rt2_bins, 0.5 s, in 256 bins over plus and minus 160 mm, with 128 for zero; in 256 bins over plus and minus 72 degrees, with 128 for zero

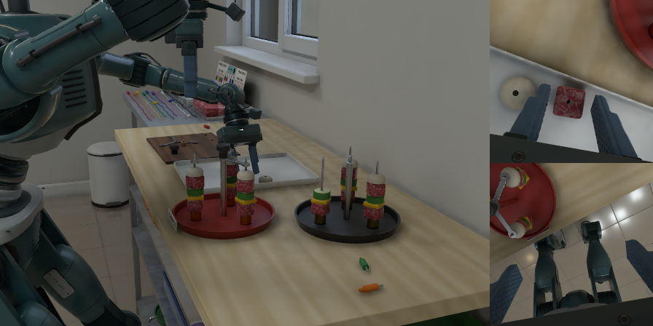R 346 -69 333, 0 0 -100, 0 -100 0, 110. L 477 289 46, 17 -44 -88, -93 -36 0, 44. Base. Camera 369 -1086 499, 7 95 -30, 100 -7 0

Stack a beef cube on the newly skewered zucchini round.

0 128 128 128 128 128 128 0 128 128 114 128 128 129 152 128 128 128
